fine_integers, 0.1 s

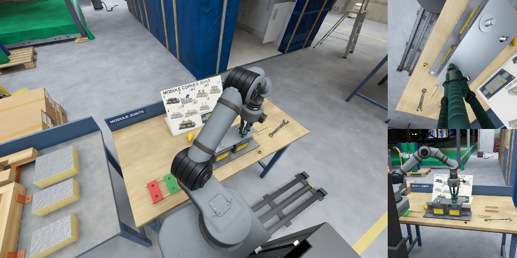R 369 -372 955, 0 0 -100, 26 97 0, 18. Base. Camera 9 133 1636, 58 -31 -76, -47 -88 0
36949,-37222,95517,-4074,-31111,-9,1797,0,0,0

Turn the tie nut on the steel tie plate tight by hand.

36993,-37353,95511,-11087,-29322,104,966,-1,-27,0
